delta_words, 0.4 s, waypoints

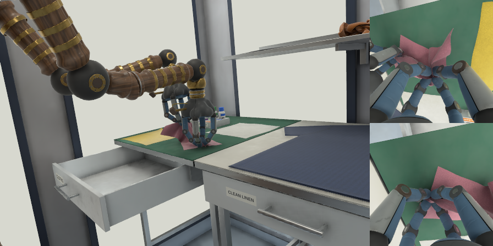R 32 265 1040, -3 100 4, 27 -3 96, 8, tips 0 -14 175, 12 -1 174, -2 13 174, -11 1 174. L -30 197 1156, 13 98 -16, -96 16 22, 7, tips 0 14 174, 12 1 173, 0 -12 173, -12 1 173. Base. Camera 1083, -2 17 99, 99 11 0

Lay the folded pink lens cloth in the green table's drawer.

R up 2 near 1 tipaway 0 close 8t500515491i477501484m502478485r522498485 L right 0 close 7t500487492i480499486m500520486r520499486 B500500500
